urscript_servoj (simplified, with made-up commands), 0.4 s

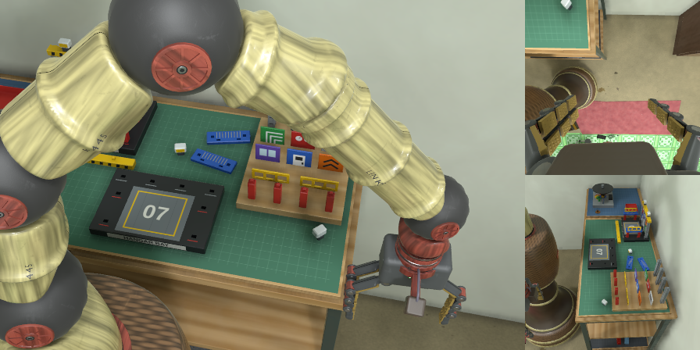R joints 71 8 33 100 1 38 -72, 211 -476 207, 0 0 -100, 2 -100 0, 132. Torso joints 289. Base. Camera -284 -338 1094, 64 10 -76, 16 -99 1
servoj([1.2375, 0.1391, 0.5731, 1.7529, 0.0146, 0.6711, -1.2648])
rq_move(0)
set_torso([0.289])
set_base([0.000, 0.000, 0.0000])

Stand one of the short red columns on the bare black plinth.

servoj([1.0921, 0.0950, 0.6010, 1.8149, 0.0139, 0.6173, -1.3679])
rq_move(80)
set_base([0.000, 0.000, -0.0001])
